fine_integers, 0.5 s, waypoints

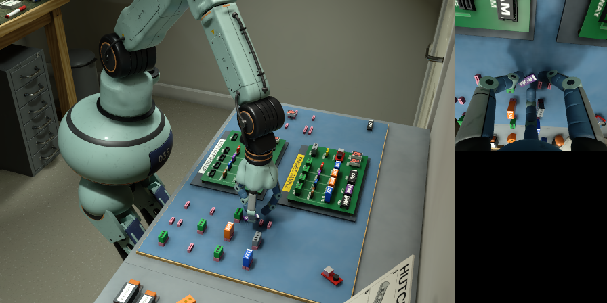R 423 -250 895, 0 0 -100, 91 -42 0, 28, tips 0 -22 147, 19 11 146, -19 11 146. Base. Camera 677 -1129 1684, -29 78 -56, 94 35 1
42259,-24956,89518,-26406,-16966,64,2751,0,-2209,14662,1885,1073,14633,-1858,1081,14630,0,0,0

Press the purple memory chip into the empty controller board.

42229,-24902,88509,-26455,-16887,65,1265,0,-1300,14665,1216,729,14643,-1182,738,14640,6,12,2
